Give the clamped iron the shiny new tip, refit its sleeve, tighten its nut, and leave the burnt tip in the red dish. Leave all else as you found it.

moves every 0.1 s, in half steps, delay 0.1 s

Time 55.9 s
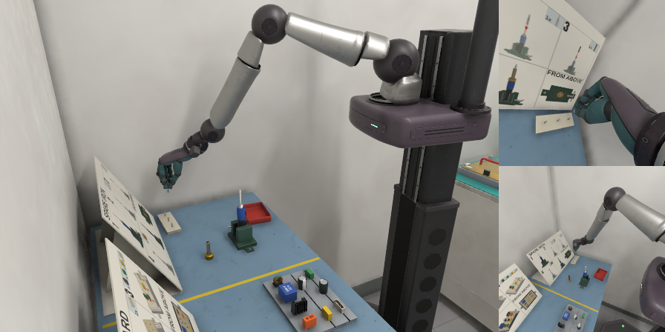C522 R432623520478598502403478507000t515540625i522552626m504553626r487547622l472549609e515506510

R559380476500494496500
R579398467500492496500
R604428458500492496500
R618456450500492496500
R628480449500494496500
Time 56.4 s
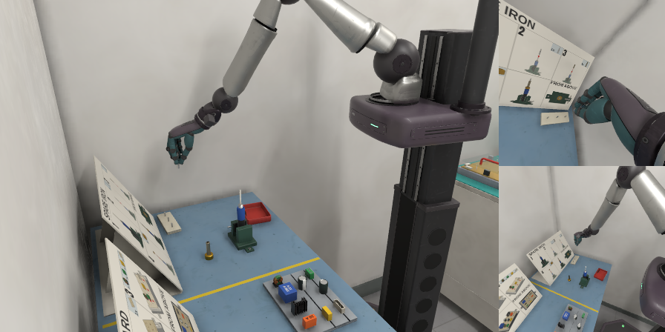C522 R446601514480598501402480502000t515540625i522552626m504553626r487547622l472549609e527482509

R630492447500494496500e542452448
R630498447500494496500e538460447
R632500449500494496500e536466449
R630506449500492494500
R626512451500490494500
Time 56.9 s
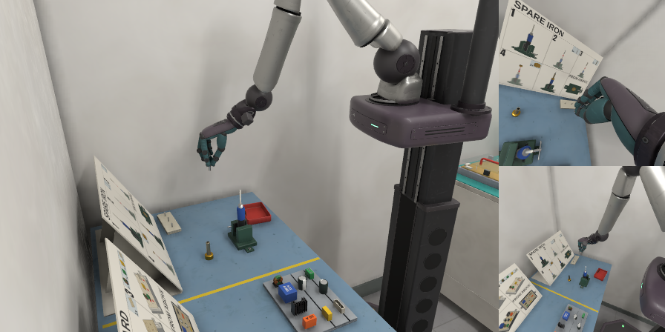C522 R472600503483598501402483498000t515540625i522552626m504553626r487547622l472549609e535472499

R608522458500488494500
R585530467500488494500
R557538480
R534540487500494496500
R516538495
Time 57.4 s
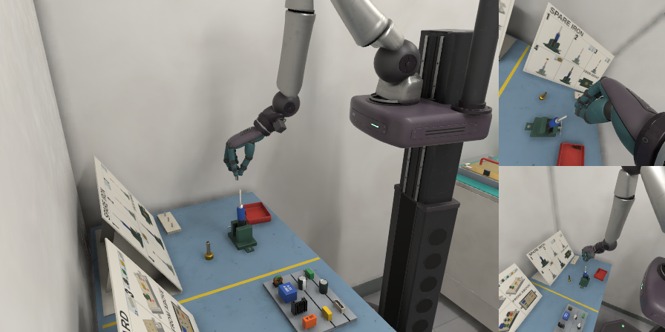C522 R490605495486599500401486491000t515540625i522552626m504553626r487547622l472549609e537471493

R506534498
R504524502
hold
hold
R502500502
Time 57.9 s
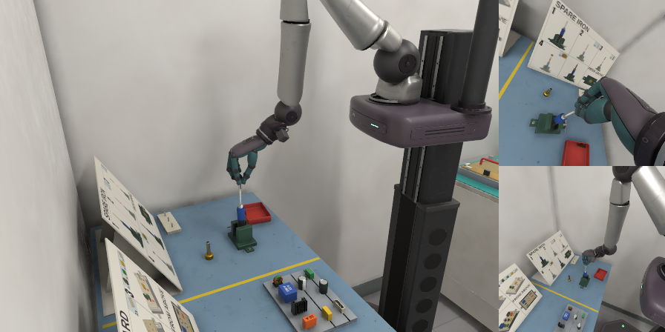C522 R492611494487599500401487490000t515540625i522552626m504553626r487547622l472549609e532476492

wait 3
R502500502
R500504502
R500506502
R500506502
R502506502
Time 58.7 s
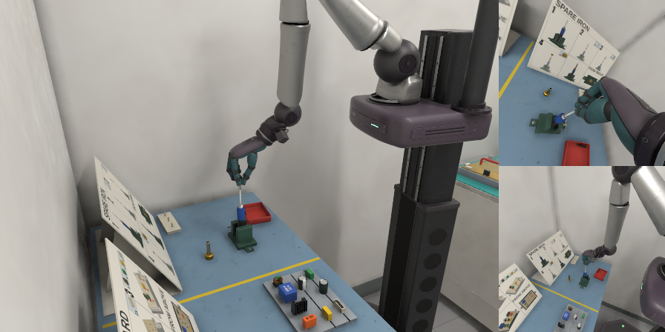C522 R491612494487599500401487490000t515540625i522552626m504553626r487547622l472549609e532477492

R502506502
R502508502
R502508502
R502510502
R502510502
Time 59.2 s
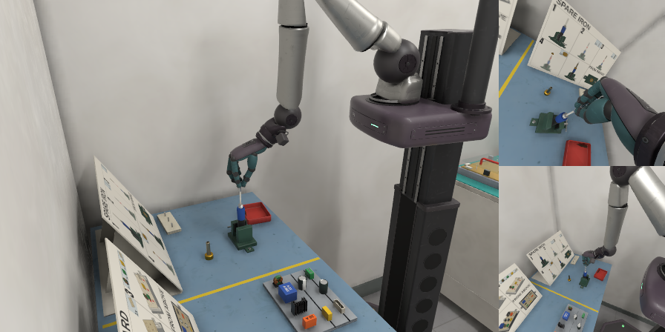C522 R491613494487599500401487490000t515540625i522552626m504553626r487547622l472549609e530478492

hold
hold
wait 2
R502506500
R502512500
R502518500
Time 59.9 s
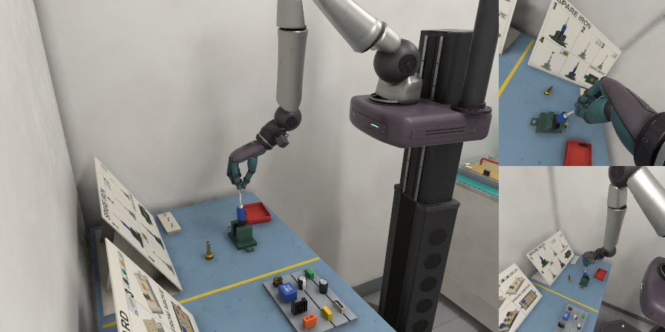C522 R491615494487599500401487490000t515540625i522552626m504553626r487547622l472549609e529480492

R502520500
R502518502
R502514502
hold
hold
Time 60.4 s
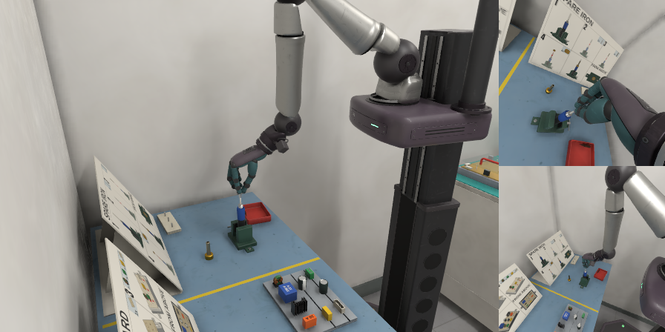C522 R491618494487599500401487490000t515540625i522552626m503553626r487547622l472549609e527484492

hold
Ri499497499
Rt500500499i499501499m500502499r500505500l499505501
Rt500493500i500513502m500509500r500510500l499512501
Rt500488500i500509499m500512500r500521502l500520501
Rt500488500i500513499r500516501l501515500
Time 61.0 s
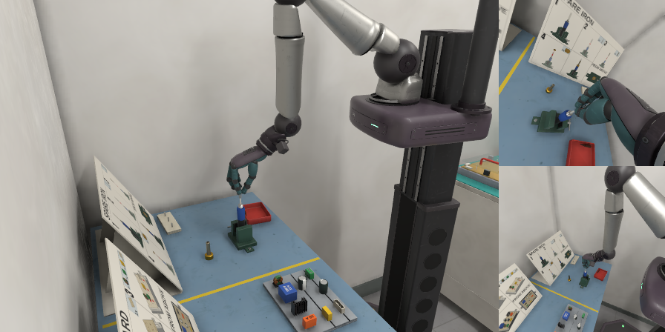C522 R492619494487599500401487490002t515539624i521554626m503556625r487551622l471554610e526484491

Ri500507499m501506500r500510499l501507499
Rl501503499
hold
R500496500
R500482500
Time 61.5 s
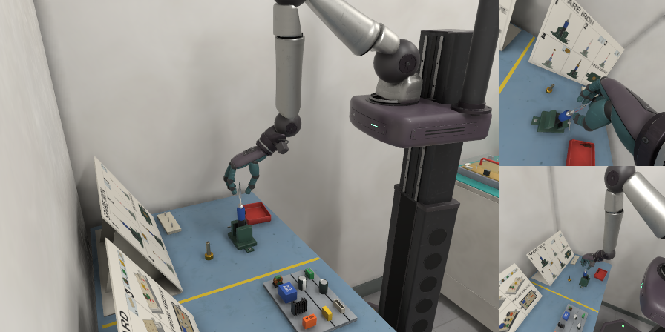C522 R492619494487599500401487490025t515527624i521567625m504567626r487567621l473569609e526484491

R502462500
R502436500
R500420500500500502500
R494426494497506514500
R487446485495510528500
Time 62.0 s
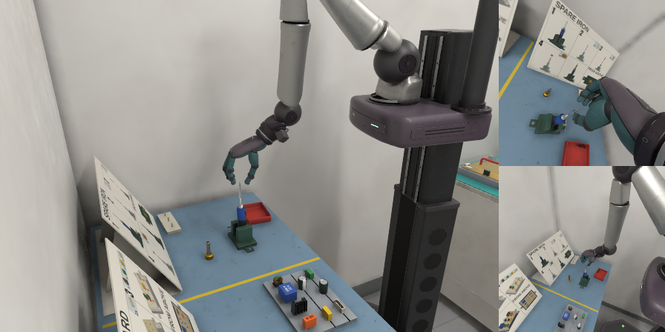C522 R491609494486599500401486490025t515527624i521567625m504567626r487567621l473570609e532476492

R463470463493514534500
R440486442493516532500
R419506425495518526500
R413526419497518518500
R423562429500514508500
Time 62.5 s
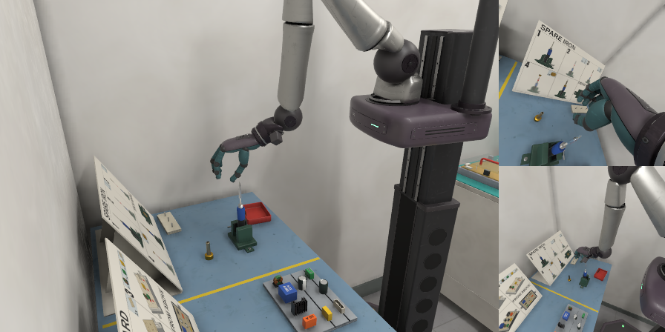C522 R480604485467594499406467501025t515527624i521567625m504567626r487567621l473570609e534477484

R438594444500512498500
R459622464500510494500
R477634479500508492500
R486634487500506492500
R492624494500506492500
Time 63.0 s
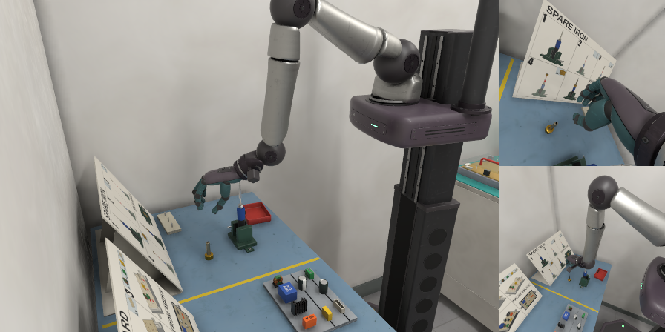C522 R469625475468595502406468508025t515527624i521567625m504567626r487567621l473570609e526496473

R494600496500506492500
R496574498
R498544500
hold
hold
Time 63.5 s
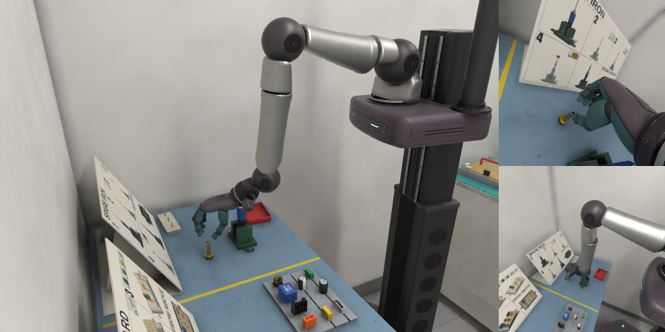C522 R467643474472596503405472511025t515527624i521567625m504567626r487567621l473570609e521514471

hold
R502498502
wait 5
R498514504503500486500
R496530504503500472500
R494544502503502468500
R498552500503500474500
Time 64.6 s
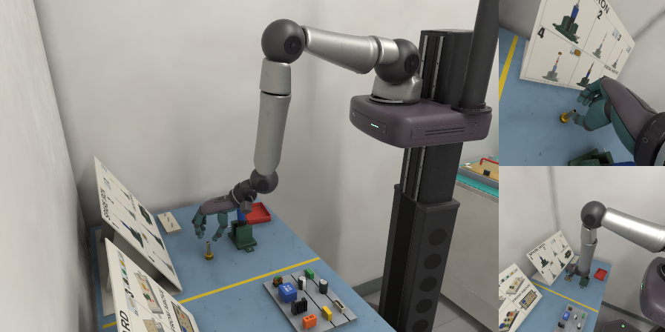C522 R467645474478597504403478511025t515527624i521567625m504567626r487567621l473570609e520515471

R500552500501500484500
R502548502500500492500
R500532504
R502518502
hold
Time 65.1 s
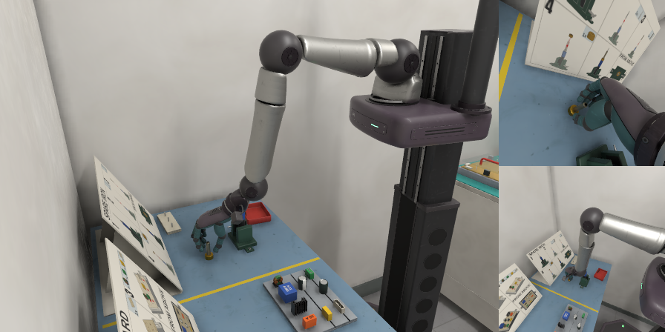C522 R467656474490599504401490511025t515527624i521567625m504567626r487567621l473570609e519521471

hold
hold
hold
Rt500505500i500495500m500494500r500495500l500495500
hold
Ri500494500m500494500r500495500l500495500
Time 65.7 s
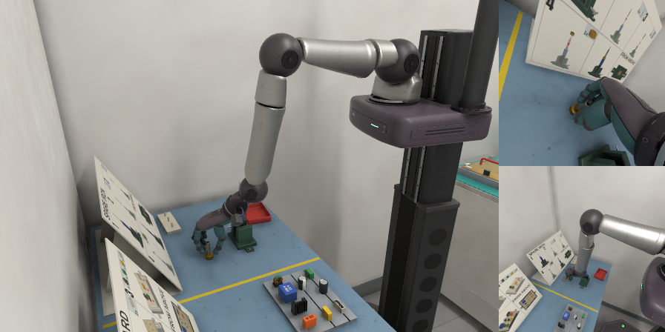C522 R467656474490599504401490511020t515529624i521565626m504564626r487565621l472567609e519522471

Rt500504500i500494500m500494500r500495500l500494500
Ri500494500m500494500r500495500l500494500
Rt500504500i500494499m500494499r500495500l500494500
Rt500504500i500494499m500494499r500495500l500494500
Rt500504500i500497500m500495500r500495500l500494500
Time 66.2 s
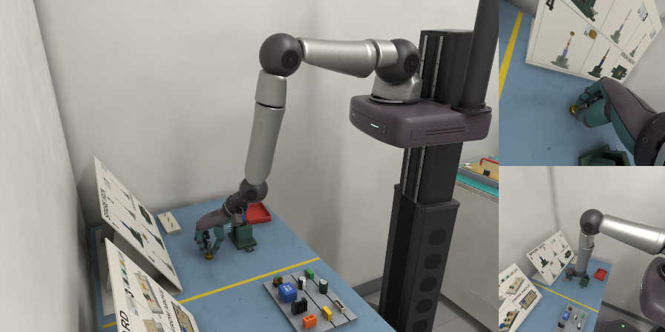C522 R467656474490599504401490511006t515534624i521556625m504555625r487557622l472558609e519522471

Rt500503499i500499500m499500500r500493500l500494500
Rt501507497i499497498m500500499
hold
Rt500507498i499495498m500497499r500497500l500498500
R500496502
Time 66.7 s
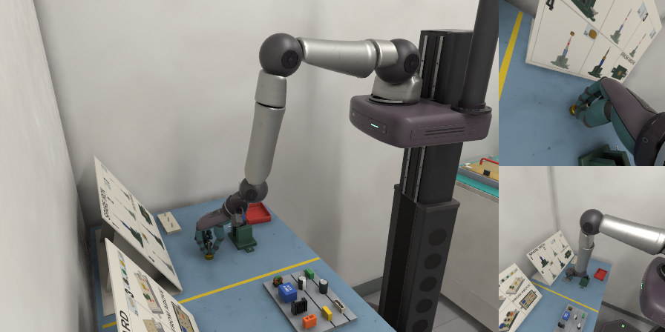C522 R467656474490599504401490511004t515536623i521556625m504554625r487550622l472552610e519522471

R500492502i500494499
R502486502
R502484502
R502476502t501507498m501497498
R502468502
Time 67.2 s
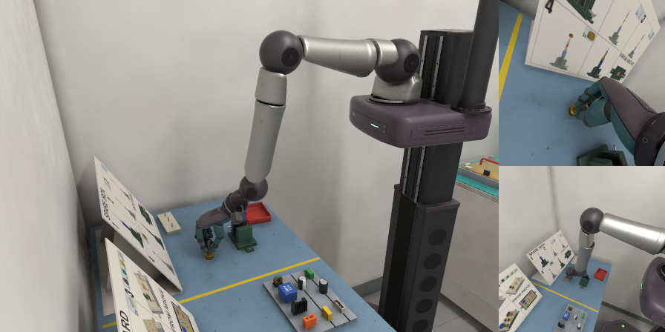C522 R467655474490599504401490511003t515536624i521554626m504553626r487548622l472550610e519521471

R500454502t501508498
R502440502
R502440502
R502458502
hold
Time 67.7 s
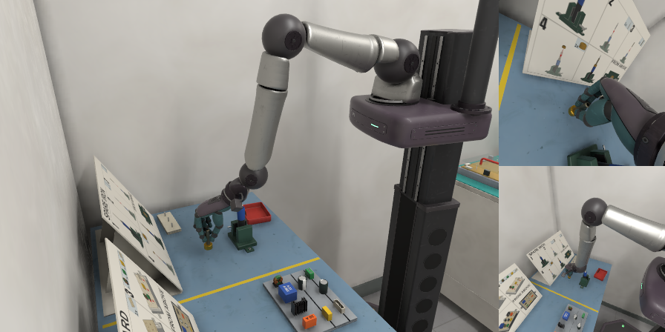C522 R467645474490599504401489511003t515536624i521555626m504554625r487548622l472550610e521512471

hold
hold
R502478504500498502500
R504456504500496502500
R506422506500492502500
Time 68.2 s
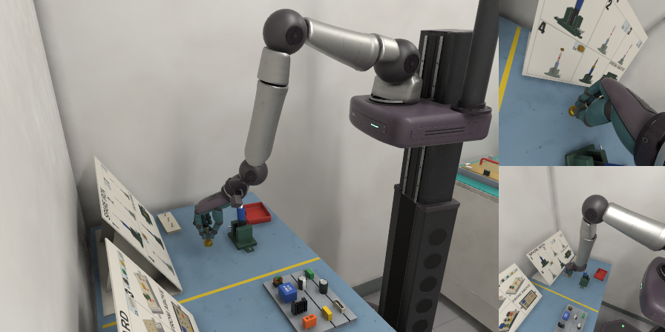C522 R467643474490599505401489511003t515536624i521555626m504554625r487548622l472550610e521509471

R510396508498488502500
R512374510498486504500
R514362513498484504500
R517358517498482504500i499494498
R527360525498480504500t501509497
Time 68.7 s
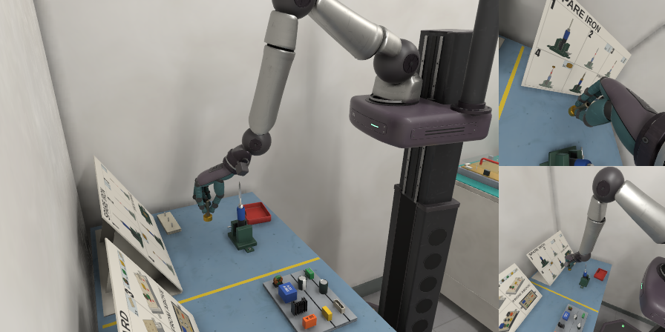C522 R469620475487599503401487503003t515536624i521555626m504554625r487548622l472550610e527491477

R548378544498474506500
R570402563498468508500
R587438581498460510500
R595468588496456510500
R587490577496454510500
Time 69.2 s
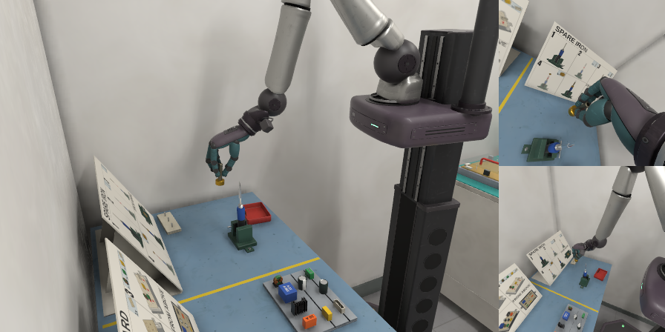C522 R480599486481598499403482482003t515537624i521555626m504554625r487548622l472550610e538469496

R574500561494454510500
R549510538494462508500
R531520521496472506500
R516520511
R508514504
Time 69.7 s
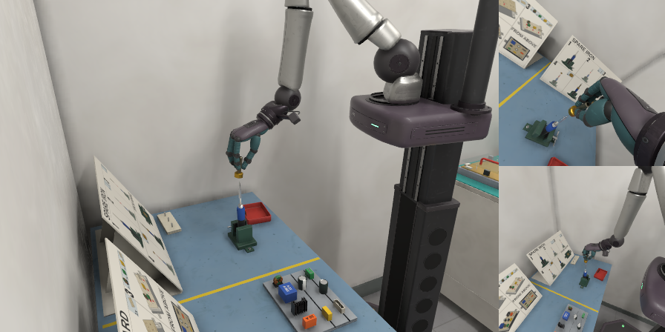C522 R492600495477597491413475458003t515537624i521555626m504554625r487548622l472550610e538469518

hold
hold
hold
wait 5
R502510500498500502500
R502520500496500502500
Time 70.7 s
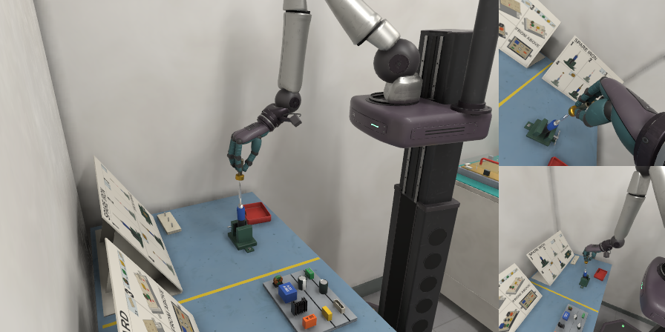C522 R492601495477597490413475457003t515537624i521555626m504554625r487548622l472550610e537471520

R504530500496500502500
R502532502
R504530502
R504528502
R506522502
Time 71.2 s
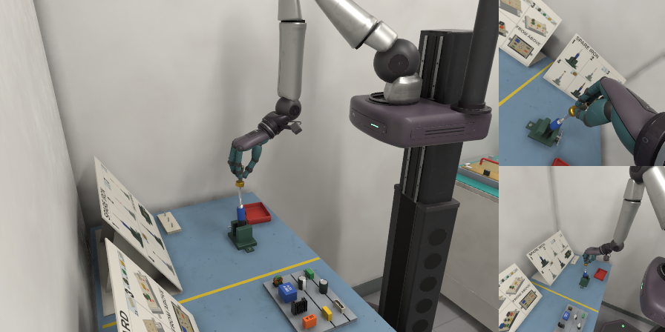C522 R493607495476596488414473457003t515537624i521555626m504554625r487548622l472550610e532477521

R504518502
R504514500
R502510500
R500508500
hold
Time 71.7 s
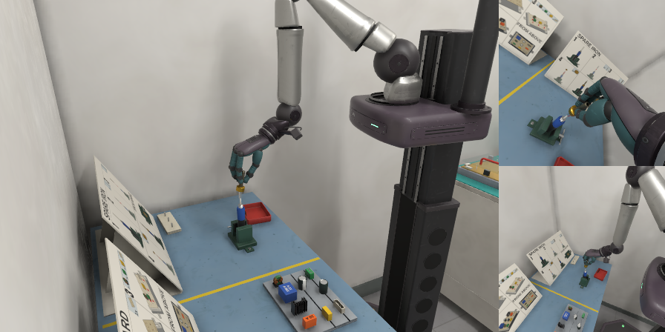C522 R493611495476596488414473457003t515537624i521555626m504554625r487548622l472550610e529481522

R496504498502500494500
R492500494507500486500
R488500492511500480500
R490498494511500478500
R494500496511500482500t500508498i499493497m500496498
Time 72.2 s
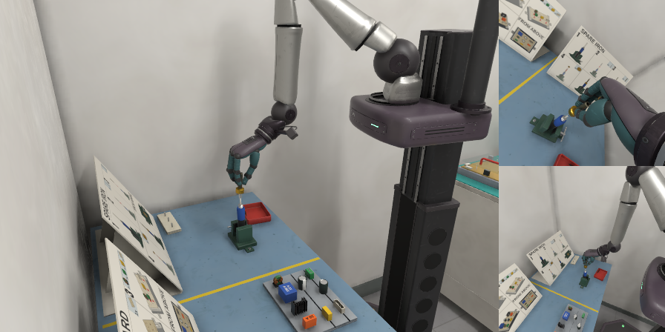C522 R492612495483598492412481456003t515537624i521555626m504554625r487548622l472550610e530480520

R498502498509500486500
R500502500
R500500502502500496500
hold
hold
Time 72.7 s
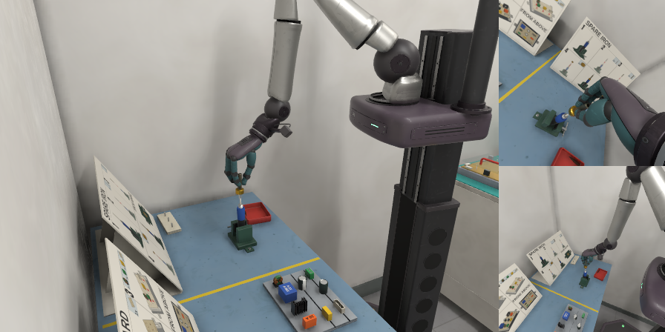C522 R491612494491600496411490455003t514536624i520554625m504553625r487548622l472550610e531477517

hold
R504508500
R504516500
R504526500
R504530500
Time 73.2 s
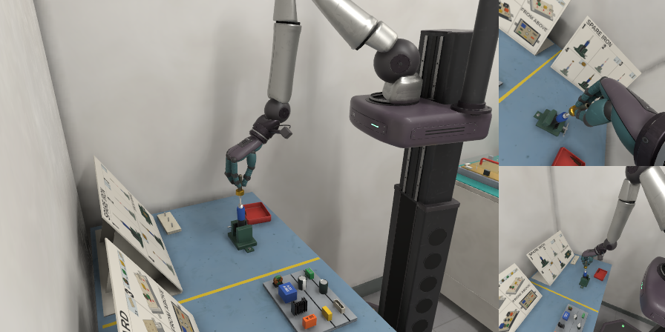C522 R491614494491600496411490455003t514536624i520554625m504553625r487548622l472550610e531478517

R504534500
R502534500
R502532500
R502526500
R504520502t501508497i500495498m500497499
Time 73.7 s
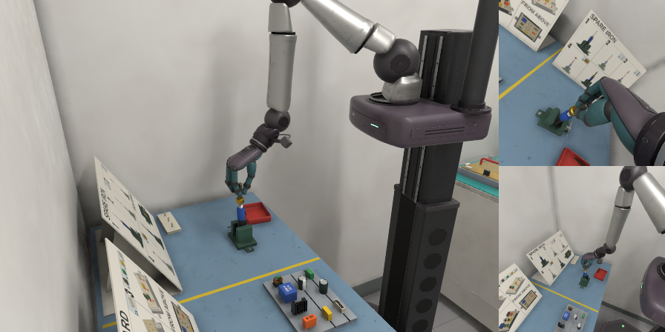C522 R491621494491600496411490455003t514536624i520554625m504553625r487548622l472550610e526484516

R502516502t501506498i500496499
R502512500
R502508500
hold
hold
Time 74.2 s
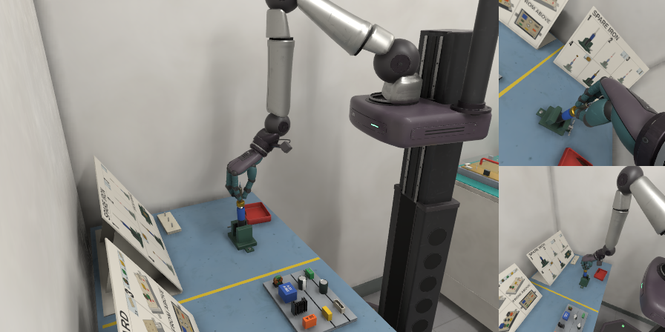C522 R491624494491600496411490455003t515536624i521554626m504554625r487548622l472550610e524487516

hold
R502500500t501504499i500497499m500498499
Rt500501500i500499500m500499500
Rt500499500i500501500m500501500r500501500l500501500
R502498500t500497500i500503500m500503500r500504500l500504500
Rt500495500i500505500m500505500r500506500l500505500
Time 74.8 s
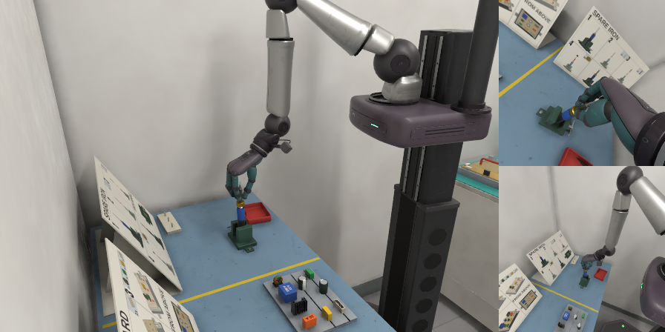C522 R491624494491600496411490455005t514535624i521555626m503555626r487548622l472551610e524488516

Rt500484499i500519499m500521500r500524501l500522500
Rt500485500i500519499m501516499r500520500l500521500
Ri500514499m501514499
Ri500505500r501508499l501509499
Rt501499500
